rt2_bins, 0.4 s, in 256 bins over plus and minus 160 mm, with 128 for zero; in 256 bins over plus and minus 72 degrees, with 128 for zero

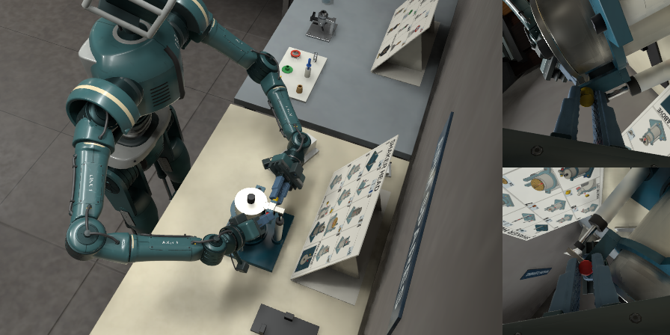R 500 -190 1033, 37 87 -33, -63 -2 -78, 14. L 500 -118 1032, 3 -100 -1, 65 2 -76, 15. Base. Camera 722 -957 2294, -21 57 -79, 92 38 3

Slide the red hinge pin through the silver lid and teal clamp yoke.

0 128 128 128 128 128 128 255 128 133 128 128 128 128 255 128 128 128
